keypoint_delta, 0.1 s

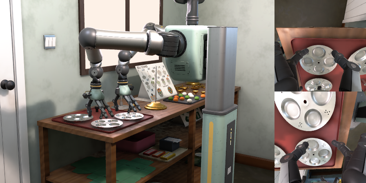R -82 449 1951, 1 100 0, 83 -1 -56, 65, tips 0 -43 145, 23 103 129, 0 40 146, -23 103 129. L -225 450 1821, -3 100 -3, -78 0 62, 64, tips 0 42 145, 23 -103 129, 0 -40 146, -23 -102 129. Base. Camera 532, 0 17 98, 100 0 0

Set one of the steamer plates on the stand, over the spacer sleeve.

R478509516503499498496499503t500500500i500500500m500500500r500500500 L500513486500500504514500509t500501500i500500500m500500500r500499500 B500500500
